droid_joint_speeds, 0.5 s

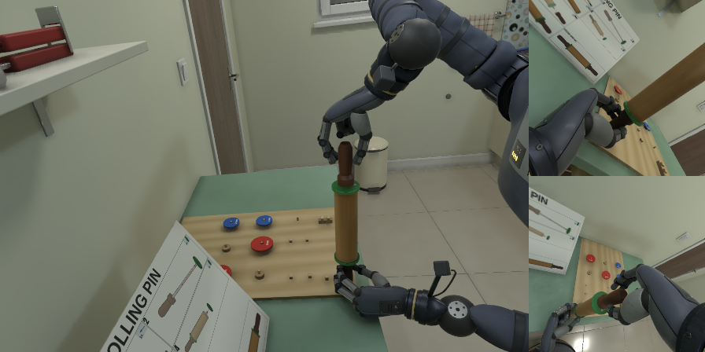R joints 128 11 -98 110 91 -94 116, 437 15 338, 0 -1 -100, 94 -35 0, 28, tips 14 25 124, 24 69 125, 5 69 125, -10 43 56, -22 41 51. L joints -25 2 -21 113 -70 -1 151, 436 18 62, 56 -83 -5, -83 -56 -2, 18, tips 16 -29 124, 24 -62 125, 6 -62 125, -10 -43 56, -22 -42 50. Torso joints 729. Base. Camera 447 639 629, 21 -87 -45, -98 -17 -11

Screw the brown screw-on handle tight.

[-0.38, 0.61, 0.27, 0.19, -0.07, 0.90, -2.12, 0.68, 0.002, -0.001, 0.000, -0.001, 0.002, 0.000, 0.001, 0.003, 0.000, 0.001, -0.004, 0.013, -0.001, -0.004, 0.010, 0.00, 0.01, 0.00, 0.00, 0.01, -0.01, 0.00, 0.96, 0.000, 0.000, 0.000, 0.000, 0.000, 0.000, 0.000, 0.000, 0.000, 0.000, 0.000, 0.000, 0.000, 0.000, 0.000, -0.001, 0.000, 0.000, 0.000]
